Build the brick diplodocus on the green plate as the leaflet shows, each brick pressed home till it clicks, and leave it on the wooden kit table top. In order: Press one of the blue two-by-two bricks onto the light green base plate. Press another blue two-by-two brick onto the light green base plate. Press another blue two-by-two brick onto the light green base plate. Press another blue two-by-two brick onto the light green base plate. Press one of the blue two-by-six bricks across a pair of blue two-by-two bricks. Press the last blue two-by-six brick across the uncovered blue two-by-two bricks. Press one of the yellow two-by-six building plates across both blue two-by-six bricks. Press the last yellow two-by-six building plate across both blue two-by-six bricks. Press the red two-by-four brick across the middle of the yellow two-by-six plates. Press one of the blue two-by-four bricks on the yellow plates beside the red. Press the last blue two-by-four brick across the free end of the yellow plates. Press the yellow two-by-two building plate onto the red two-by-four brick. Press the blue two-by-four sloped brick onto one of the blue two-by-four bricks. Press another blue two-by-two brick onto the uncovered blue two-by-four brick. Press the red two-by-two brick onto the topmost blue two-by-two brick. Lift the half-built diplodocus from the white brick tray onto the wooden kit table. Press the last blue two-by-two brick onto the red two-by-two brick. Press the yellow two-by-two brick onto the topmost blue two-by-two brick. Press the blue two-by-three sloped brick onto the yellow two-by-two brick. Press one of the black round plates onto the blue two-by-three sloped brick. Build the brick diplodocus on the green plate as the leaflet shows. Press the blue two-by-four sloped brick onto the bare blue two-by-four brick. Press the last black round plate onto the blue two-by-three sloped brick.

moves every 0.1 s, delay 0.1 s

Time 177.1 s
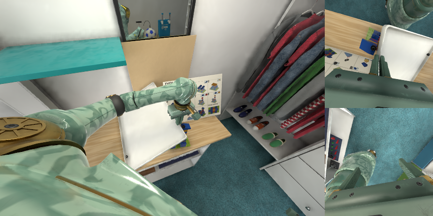C547 R598664232501600501586500448110e542614184 L520617331500600499407499464004e451580328 E531547

hold
L497499502
L496499500
L494499497
L493500494501501500500
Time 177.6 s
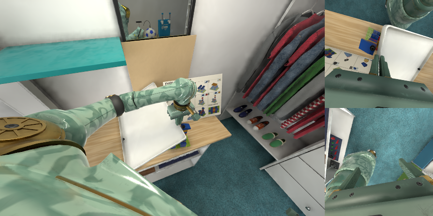C547 R598664232501600501586500448110e542614184 L520617330500600499406500465004e450580328 E531547

L491501491
L490504490
L488506489
L486508489
L485510489
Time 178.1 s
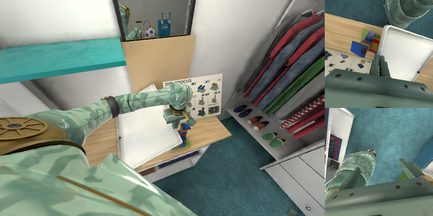C547 R598664232501600501586500448110e542614184 L514620325500600500406500466004e444581326 E531547

L485512489500498501500
L485512490e485511491
L485511490e485511490
L485511491e484509491
L485510491e484506492
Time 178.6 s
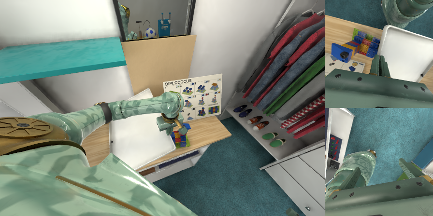C547 R598664232501600501586500448110e542614184 L507626320500600500406500465000e436586322 E531547

L484512490e483506491
L487509493500500500500e486504493
L494505496
hold
hold
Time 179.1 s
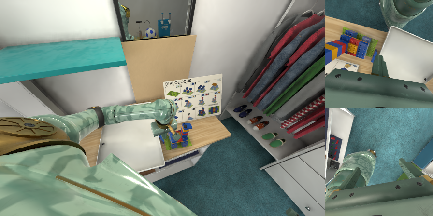C547 R598664232501600501586500448110e543614184 L502630317500600500406500465000e431588319 E531547

hold
hold
hold
L497505507500501500524
L493511516500502500500
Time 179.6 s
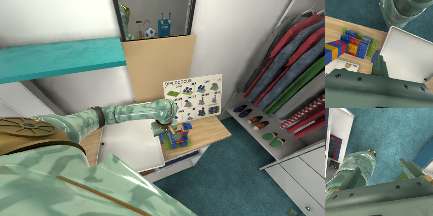C547 R598664232501600501586500448110e542614184 L501630318500600500406500465000e431588319 E531547

L489518525500503500500
L487523531500504500500
L486526535500504500500
L486527536501504500500
L486526535501505500500
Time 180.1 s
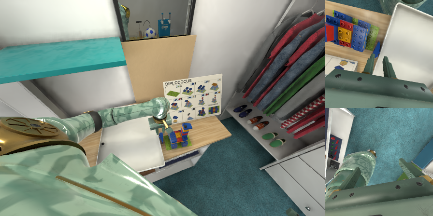C547 R598664232501600501586500448110e543614184 L495642333500600499404499472024e426591314 E531547

L487524531501504499500
L490519524501503499500
L494514517501502500500
L497507509
hold
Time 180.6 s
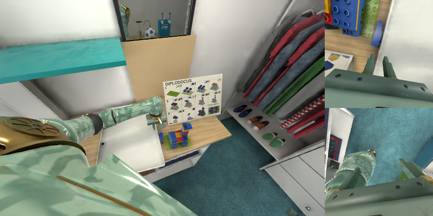C547 R598664232501600501586500448110e543614184 L491651345500600500403500477024e426592313 E531547

L500500500
hold
L501501499
L501505499
L501511500
L500515500
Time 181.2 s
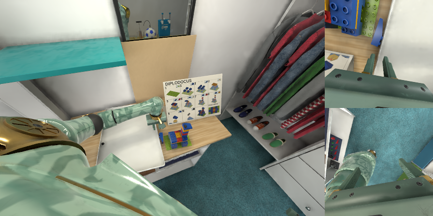C547 R598664232501600501586500448110e543614184 L491653345500600500403500477024e427593312 E531547

L500515500
L500512500
L500508500e502505495
hold
hold
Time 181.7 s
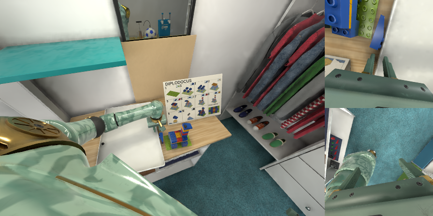C547 R598664232501600501586500448110e543614184 L491659345500600500403500477024e428595311 E531547

L500499500
L500500500500500500476
hold
hold
hold
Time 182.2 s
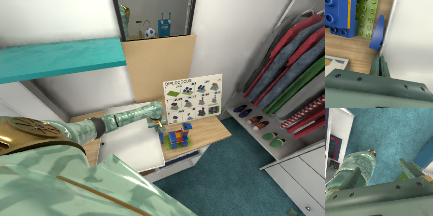C547 R598664232501600501586500448110e543614184 L491659345500600500403500477003e428596310 E531547

L499499499
L497499499
L493499498500499500500
L488499497500497500500
L483499495500496500500
L479499495500494500500
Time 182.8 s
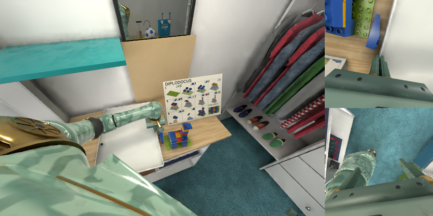C547 R598664232501600501586500448110e542614184 L488659344500600500403500475004e425595310 E531547

L475499495500492500500
L475499497500491500500
L475500498500490500500
L476500500500489500500
L476500500500487500500
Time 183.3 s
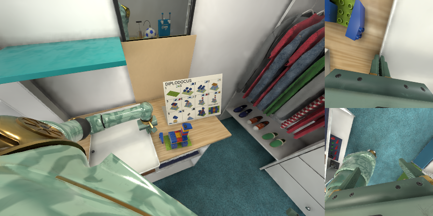C547 R598664232501600501586500448110e543614184 L476659342500600500407500463004e415592307 E531547

L476500501500486500500
L475500502500486500500
L475500503500486500500
L474500503501485500500
L473500503501485500500
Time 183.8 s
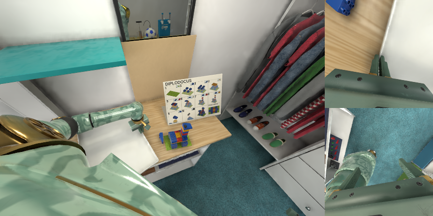C547 R598664232501600501586500448110e543614184 L464659343500600499418500443004e405587305 E531547

L472500503501485501500e484490493
L471500505501484501500
L471500507500483501500
L472500511501482500500
L472500514501482500500
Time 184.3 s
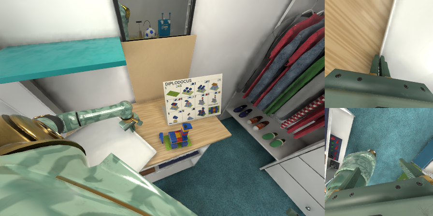C547 R598664232501600501586500448110e543614184 L448659346500600499439499421004e396579302 E531547

L472500518500481500500
L473500521500481500500
L475500523501480501500
L476500525501481501500
L478500526501482501500
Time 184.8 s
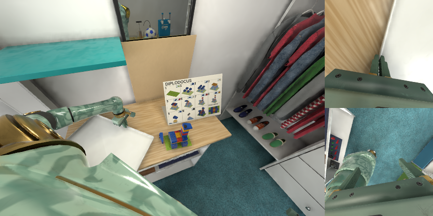C547 R598664232501600501586500448110e543614184 L434659356500600499468499405004e394576303 E531547

L479500527500483500500
L482500527501484500500
L484500527500485500500
L486500527500486500500
L487500527501486500500
